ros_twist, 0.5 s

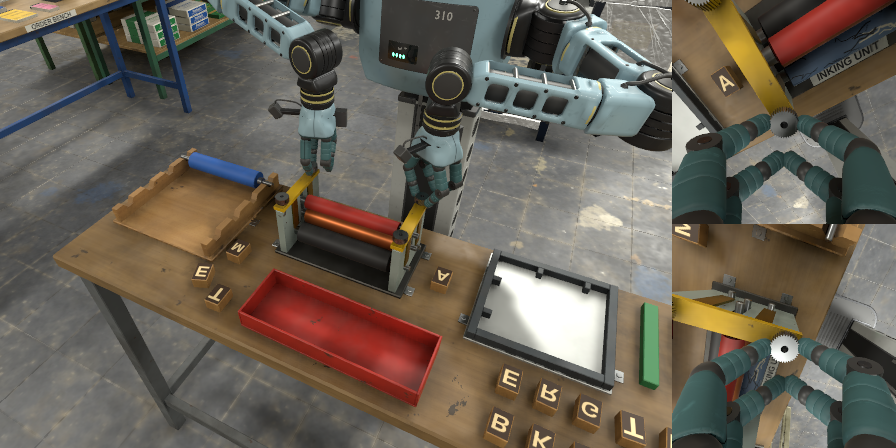R 395 -97 962, 0 0 -100, -95 -32 0, 19, tips 18 -17 131, 19 19 131, -19 6 127, -19 -5 127. L 380 124 962, 0 0 -100, -48 -88 0, 19, tips 18 18 130, 19 -18 131, -19 -5 127, -19 6 127. Base. Camera 1025 273 1469, -65 -35 -67, -46 89 -1

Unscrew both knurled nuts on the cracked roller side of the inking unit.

right_twist: {linear: {x: -0.018, y: -0.033, z: 0.000}, angular: {x: 0.00, y: 0.01, z: 2.15}}
right_gripper: {position: 0.005}
right_thumb: {thumb_x: 0.000, thumb_y: 0.000, thumb_z: 0.000}
right_index: {index_x: 0.000, index_y: 0.000, index_z: 0.000}
right_middle: {middle_x: 0.000, middle_y: 0.000, middle_z: 0.000}
right_ring: {ring_x: 0.000, ring_y: 0.000, ring_z: 0.000}
left_twist: {linear: {x: 0.009, y: -0.037, z: 0.000}, angular: {x: 0.01, y: 0.01, z: 2.15}}
left_gripper: {position: 0.004}
left_thumb: {thumb_x: 0.000, thumb_y: 0.000, thumb_z: 0.000}
left_index: {index_x: 0.000, index_y: 0.000, index_z: 0.000}
left_middle: {middle_x: 0.000, middle_y: 0.000, middle_z: 0.000}
left_ring: {ring_x: 0.000, ring_y: 0.000, ring_z: 0.000}
cmd_vel: {linear: {x: 0.000, y: 0.000}, angular: {z: 0.000}}
